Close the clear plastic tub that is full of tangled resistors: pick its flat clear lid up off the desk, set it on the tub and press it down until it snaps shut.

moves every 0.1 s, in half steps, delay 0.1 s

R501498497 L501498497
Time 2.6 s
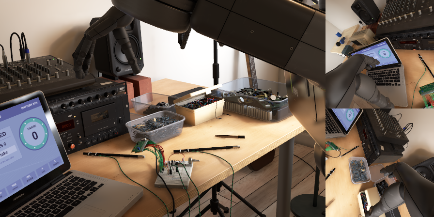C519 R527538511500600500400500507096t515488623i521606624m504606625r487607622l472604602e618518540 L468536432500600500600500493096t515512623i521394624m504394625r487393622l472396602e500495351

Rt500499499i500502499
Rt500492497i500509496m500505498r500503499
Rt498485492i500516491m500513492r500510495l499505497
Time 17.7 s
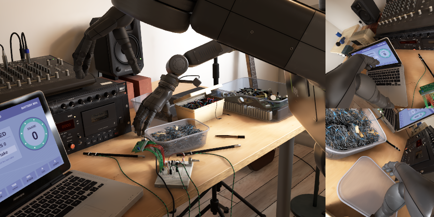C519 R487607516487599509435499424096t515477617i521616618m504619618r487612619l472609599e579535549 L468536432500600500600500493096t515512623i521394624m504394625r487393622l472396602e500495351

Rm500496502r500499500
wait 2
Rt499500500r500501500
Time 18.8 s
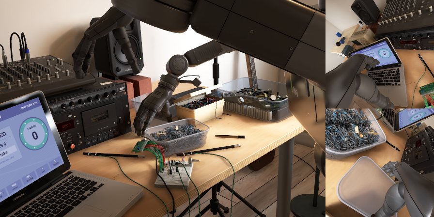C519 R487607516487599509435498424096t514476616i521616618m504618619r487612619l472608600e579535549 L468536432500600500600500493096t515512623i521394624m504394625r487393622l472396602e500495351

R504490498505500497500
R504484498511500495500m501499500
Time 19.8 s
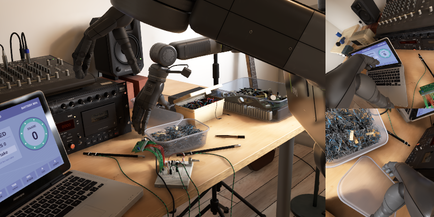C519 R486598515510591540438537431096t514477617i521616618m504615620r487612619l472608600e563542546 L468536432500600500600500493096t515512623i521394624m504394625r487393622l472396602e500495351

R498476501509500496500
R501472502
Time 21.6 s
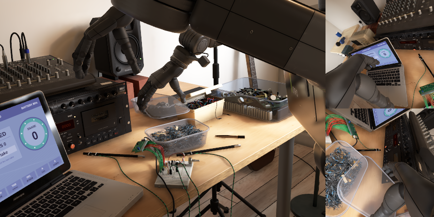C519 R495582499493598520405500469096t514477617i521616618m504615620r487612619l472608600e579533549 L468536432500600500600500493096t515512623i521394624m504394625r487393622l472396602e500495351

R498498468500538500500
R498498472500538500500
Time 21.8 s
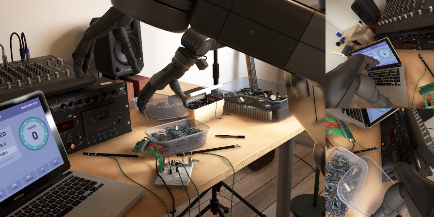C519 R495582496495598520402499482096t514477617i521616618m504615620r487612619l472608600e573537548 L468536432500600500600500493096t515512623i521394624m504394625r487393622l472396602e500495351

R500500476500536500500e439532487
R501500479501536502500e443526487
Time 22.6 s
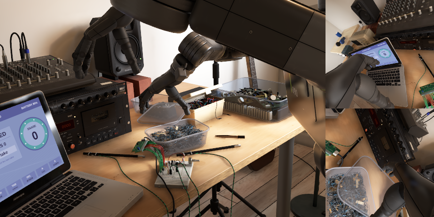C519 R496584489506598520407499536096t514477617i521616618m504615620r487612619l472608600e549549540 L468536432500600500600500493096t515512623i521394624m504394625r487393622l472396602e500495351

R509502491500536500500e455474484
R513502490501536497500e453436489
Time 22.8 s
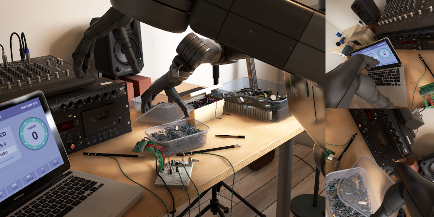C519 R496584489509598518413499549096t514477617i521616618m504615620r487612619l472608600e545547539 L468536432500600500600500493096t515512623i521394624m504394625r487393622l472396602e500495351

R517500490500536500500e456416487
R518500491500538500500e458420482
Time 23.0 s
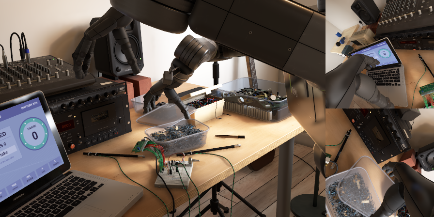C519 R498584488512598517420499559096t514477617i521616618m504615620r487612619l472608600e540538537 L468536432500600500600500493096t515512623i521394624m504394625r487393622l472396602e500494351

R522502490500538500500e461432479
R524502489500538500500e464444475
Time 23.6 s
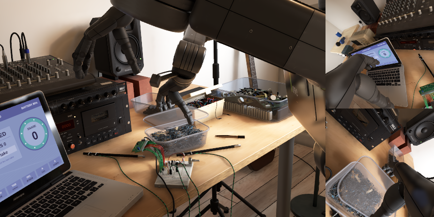C519 R505586485516598512446498584096t514477617i521616618m504615620r487612619l472608600e531524531 L468537432500600500600500493096t515512623i521394624m504394625r487393622l472396602e500495351

R510498493e492494493
R506500495500502500500e496498497
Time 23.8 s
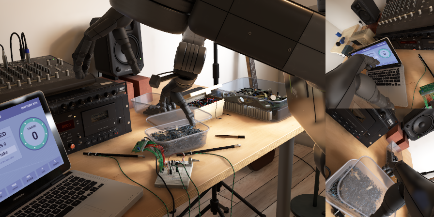C519 R506586484517598512449499586096t514477617i521616618m504615620r487612619l472608600e530523530 L468536432500600500600500493096t515512623i521394624m504394625r487393622l472396602e500495351

R504500498
hold
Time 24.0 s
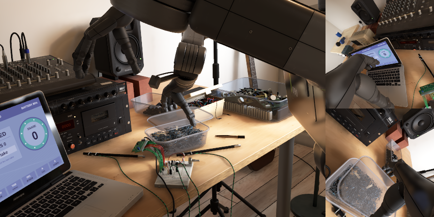C519 R506586484517598512450499586096t514477617i521616618m504615620r487612619l472608600e529523530 L468537432500600500600500493096t515512623i521394624m504394625r487393622l472396602e500495351

R499498498
R497504493
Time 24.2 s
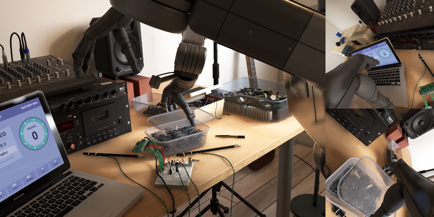C519 R506586484517598512450499586096t514477617i521616618m504615620r487612619l472608600e530523530 L468536432500600500600500493096t515512623i521394624m504394625r487393622l472396602e500495351

R493512486e483494484
R490518483e477486475
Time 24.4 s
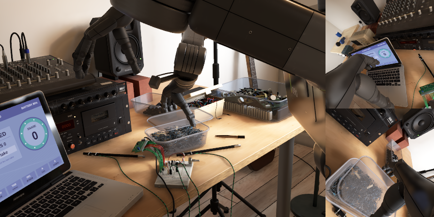C519 R506587483517598511450499586096t514477617i521616618m504615620r487612619l472608600e528522529 L468536432500600500600500493096t515512623i521394624m504394625r487393622l472396602e500494351

R490518483e476482474
R491516486e481486478
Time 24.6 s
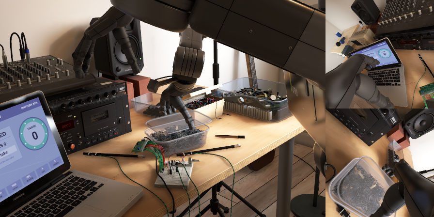C519 R504589482517598512450498586096t514477617i521616618m504615620r487612619l472608600e525521526 L468536432500600500600500493096t515512623i521394624m504394625r487393622l472396602e500494351

R496512491e487488482
R499508494e491490486
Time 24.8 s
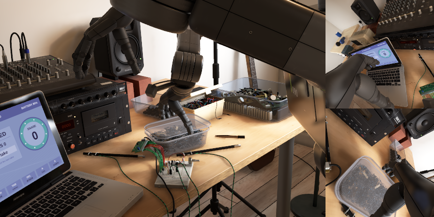C519 R503591480517598512450499586096t514477617i521616618m504615620r487612619l472608600e524519524 L468537432500600500600500493096t515512623i521394624m504394625r487393622l472396602e500494351

R501508497e495492494
R502508499e495492489
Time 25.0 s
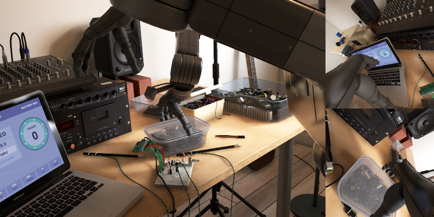C519 R503592480517598512450498586096t514477617i521616618m504615620r487612619l472608600e523518524 L468536432500600500600500493096t515512623i521394624m504394625r487393622l472396602e500494351

R502506499e495490489
hold
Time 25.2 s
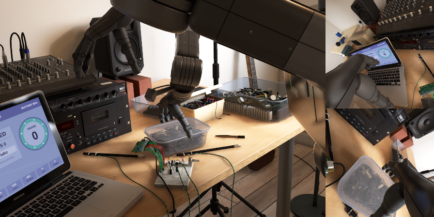C519 R503593480517598512450499586096t514477617i521616618m504615620r487612619l472608600e523518523 L468537432500600500600500493096t515512623i521394624m504394625r487393622l472396602e500495351

Rt500500499
hold
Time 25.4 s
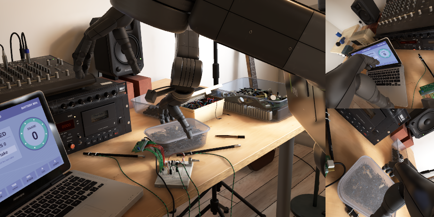C519 R503594480517598512450499586096t514477617i521616618m504615620r487612619l472608600e523517523 L468537432500600500600500493096t515512623i521394624m504394625r487393622l472396602e500495351

hold
Ri500498501
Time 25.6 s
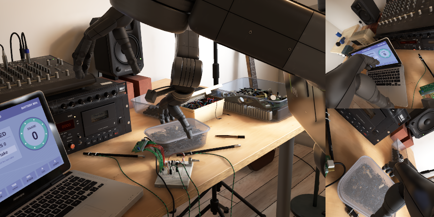C519 R503594480517598512450499586096t514477616i521616618m504615620r487612619l472608600e523517523 L468536432500600500600500493096t515512623i521394624m504394625r487393622l472396602e500494351

Ri500499500
Rt500499500i500501499m500501499r500501500
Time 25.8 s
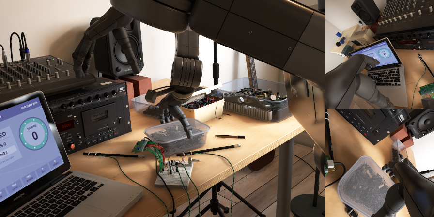C519 R503594480517598512450499586096t515477616i521616618m504615620r487612619l472608600e523517523 L468536432500600500600500493096t515512623i521394624m504394625r487393622l472396602e500494351

Ri500502499m500502499r500502499l500501499
Rt500497498i500502498m500503498r500503498l500502498
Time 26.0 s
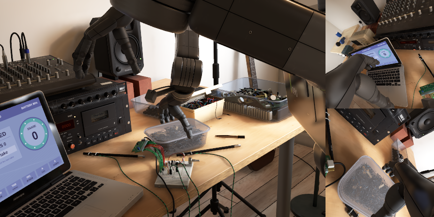C519 R503594480517598512450499586096t514476616i521616617m504616619r487612619l472608600e523517523 L468536432500600500600500493096t515512623i521394624m504394625r487393622l472396602e500495351

Rt500498499i500502499l500503498
R501496497m500503498r500507495l500507495
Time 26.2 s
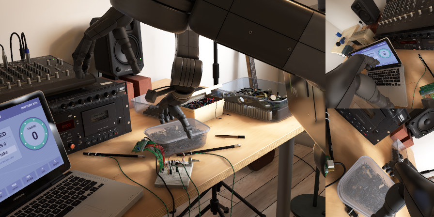C519 R503594480517598512450499586096t515474615i521618616m504618618r487614617l473607600e523517523 L468536432500600500600500493096t515512623i521394624m504394625r487393622l472396602e500495351

R501488497499502503500i500502499l499511491
R502478499498502505500t501502502i500499501m500497502r500497502l499495504
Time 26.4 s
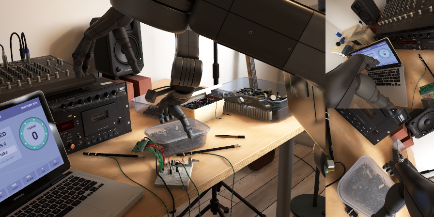C519 R503593480517598511450499587096t514474615i521619616m504620617r487619614l472613596e523516523 L468536432500600500600500493096t515512623i521394624m504394625r487393622l472396602e500495351

R502474499496502506500t501508505i500493505m500491506r500489507l500489507
R504478498496504506500t501512507i500489507m500488507l500489508
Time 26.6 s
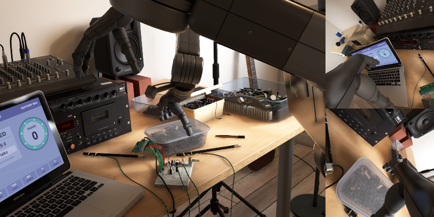C519 R503590480514598510451498587096t515476617i521617617m504616620r487614617l472607600e525515524 L468536432500600500600500493096t515512623i521394624m504394625r487393622l472396602e500495351

R503486496496504506500t500512506i500488507m500488505r500488504
R501494497495502509500t500508504i500487505m500488503r500495502
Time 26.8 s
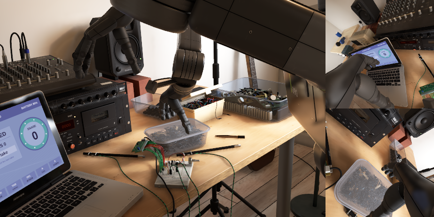C519 R503589480512599508452499588096t515484621i521610622m504608624r487607621l472604603e525515525 L468536432500600500600500493096t515512623i521394624m504394625r487393622l472396602e500495351

R501498497495502509500t500506502i500493503m500496501r500496501l500498501
R504498498496504506500i500498501m500496500r500496500l500497502
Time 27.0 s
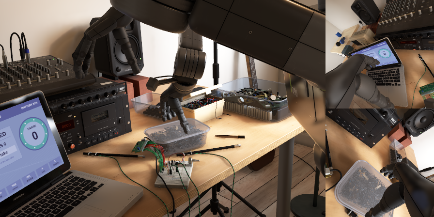C519 R503589480509599506453499588096t515488623i521603625m504602625r487604622l472603603e526515526 L468536432500600500600500493096t515512623i521394624m504394625r487393622l472396602e500495351

R504496498496504506500t500503501i500497501m500498500l500498501
R504498498496502506500t500501500l501500500
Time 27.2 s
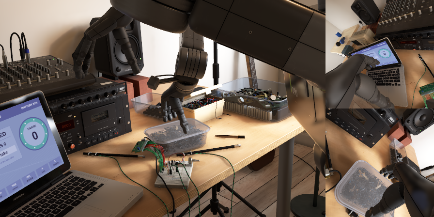C519 R503589480507600505454499589096t515490623i521603625m504601625r487601622l472601604e527515526 L468536432500600500600500493096t515512623i521394624m504394625r487393622l472396602e500495351

Rt500503501l500501500
R502498499l500499500
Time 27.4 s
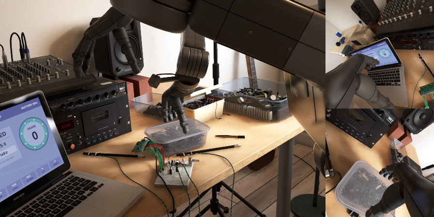C519 R503589480506600504454499589094t515491624i521600626m504600625r487600621l472602604e527516527 L468536432500600500600500493096t515512623i521394624m504394625r487393622l472396602e500495351

hold
hold
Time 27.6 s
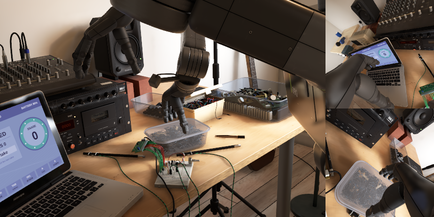C519 R503589480506600504454499589092t515493624i521600626m504600625r487600621l473598606e527516527 L468536432500600500600500493096t515512623i521394624m504394625r487393622l472396602e500495351

Rt500501500
R501502497
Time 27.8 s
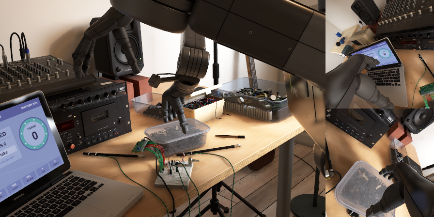C519 R503589480506600504454499589092t515493624i521600626m504600625r487600621l473597606e527516527 L468536432500600500600500493096t515512623i521394624m504394625r487393622l472396602e500495351

R501506497
R502508499
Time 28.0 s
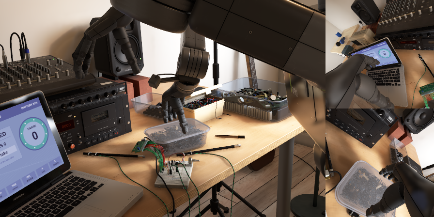C519 R503590480506600504454499589091t515494624i521600626m504600625r487600621l473597606e527516527 L468536432500600500600500493096t515512623i521394624m504394625r487393622l472396602e500495351

R502506499
R502498499i500501499
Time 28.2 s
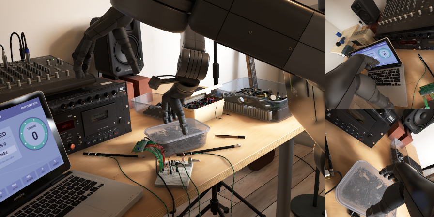C519 R503590480505600504454499589091t515494624i521599626m504600625r487600621l473597606e527516527 L468536432500600500600500493096t515512623i521394624m504394625r487393622l472396602e500495351

hold
R502498499
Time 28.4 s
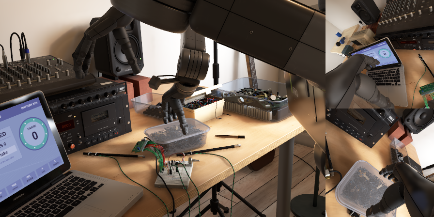C519 R503590480506600504454499589091t515494624i521600625m504600625r487600621l473597606e527516527 L468536432500600500600500493096t515512623i521394624m504394625r487393622l472396602e500495351

R503498496
hold
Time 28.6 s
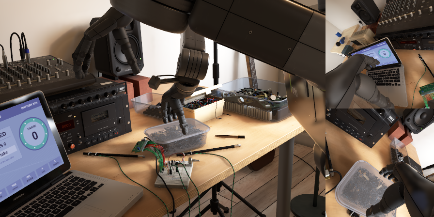C519 R503590480506600504454499589092t515494624i521600625m504600625r487600621l473597606e527516527 L468537432500600500600500493096t515512623i521394624m504394625r487393622l472396602e500495351

hold
R502500499
R502504499
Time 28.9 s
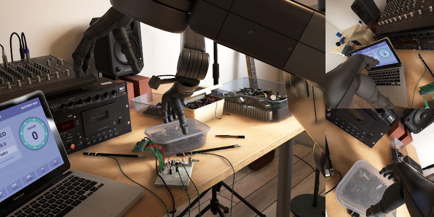C519 R503590480506600504454499589092t515494624i521600625m504601625r487600621l473597606e527516527 L468536432500600500600500493096t515512623i521394624m504394625r487393622l472396602e500495351

R502510499i500499501m500499501
R504516498
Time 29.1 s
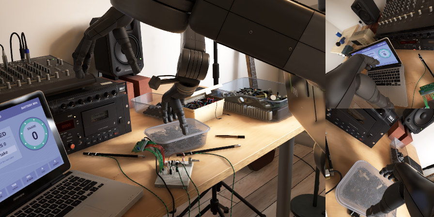C519 R503590480505600504454499589092t515493624i521600625m504600625r487600621l473597606e527517527 L468536432500600500600500493096t515512623i521394624m504394625r487393622l472396602e500494351

R504520498
R504522498
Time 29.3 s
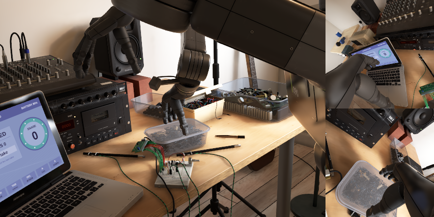C519 R503590480505600505455498589092t514493624i521600626m504601625r487600621l473597606e527517526 L468536432500600500600500493096t515512623i521394624m504394625r487393622l472396602e500495351

R504524498i500500499
R504524498t501501501m501498502
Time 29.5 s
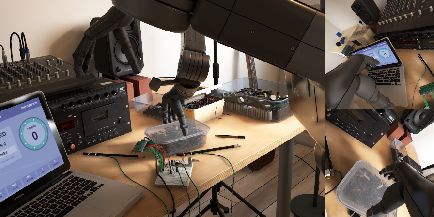C519 R503591480505600505455498589092t514493624i521600625m503601624r487600621l473597606e526517526 L468536432500600500600500493096t515512623i521394624m504394625r487393622l472396602e500495351

R504526500t502501501
R504526500i500499501
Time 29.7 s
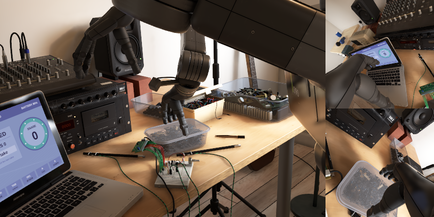C519 R503591480505600505455498589092t513493624i521600625m503601624r487600621l473597606e526517526 L468536432500600500600500493096t515512623i521394624m504394625r487393622l472396602e500495351

Rt503500500i500500501m502498502
Rt503502500
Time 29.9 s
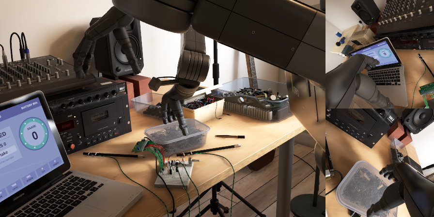C519 R503591480505600505455498589092t513493625i521600625m503601624r487600621l473597606e526517526 L468536432500600500600500493096t515512623i521394624m504394625r487393622l472396602e500495351

Rt504502500
R504522500t504501501m502497503
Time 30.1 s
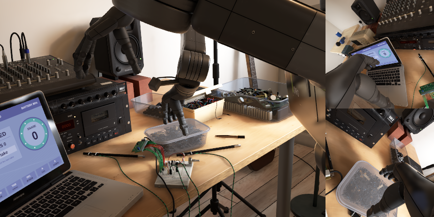C519 R503591480505600505455498589093t514493624i521600626m503601624r487600621l473597606e526517526 L468536432500600500600500493096t515512623i521394624m504394625r487393622l472396602e500495351

R504510500
R504500500i500501500
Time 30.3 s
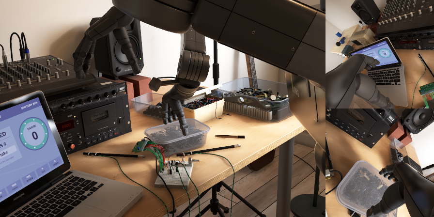C519 R503590480505600505455498589092t515493625i521600626m504601626r487600621l473597606e526517526 L468536432500600500600500493096t515512623i521394624m504394625r487393622l472396602e500495351

R504492498m502498501
R503488496t502500500m501500500r500501500l499504498
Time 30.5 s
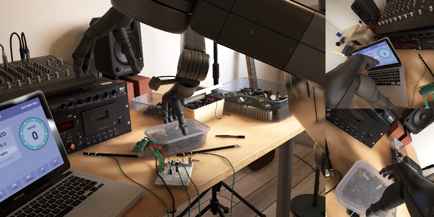C519 R503590480506600505454498589092t516494625i521601626m505600627r487600621l473597606e527517527 L468537432500600500600500493096t515512623i521394624m504394625r487393622l472396602e500495351

R501490497t500494498i500506497m500507497r500507498l499509496
R500494496t498485493i500515492m499517492r500516494l499517489
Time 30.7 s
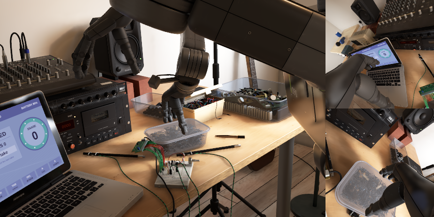C519 R503589480506600504454499589092t517494625i521601626m505599627r487601621l473598606e527517527 L468536432500600500600500493096t515512623i521394624m504394625r487393622l472396602e500495351

Rt501480490i500518490r500515494l499518487
R498500496t499484491i500514492m499514492r500512494
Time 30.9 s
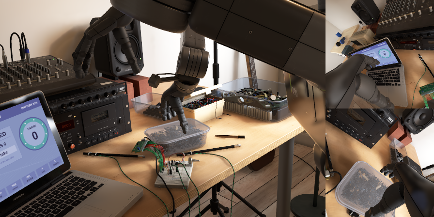C519 R503589479506600504454499589096t516485621i521610621m505610622r487611618l472609599e527516527 L468536432500600500600500493096t515512623i521394624m504394625r487393622l472396602e500494351

R496500497t498492495m499508496r500508495l500506495
R498500496t498497497r500505497
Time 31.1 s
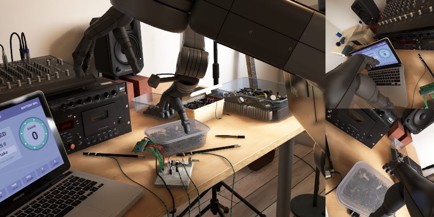C519 R502589479506600504454499589096t516473615i521620615m504619617r487619614l471617592e527516527 L468536432500600500600500493096t515512623i521394624m504394625r487393622l472396602e500494351

R501502497t499500499m500502499
R501506497
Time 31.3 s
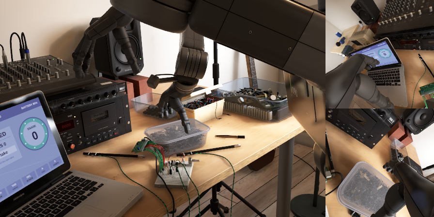C519 R502589479506600504454499589096t515474615i521621615m504621616r487621612l472618591e527517526 L468536432500600500600500493096t515512623i521394624m504394625r487393622l472396602e500494351

R501510497
R501514497
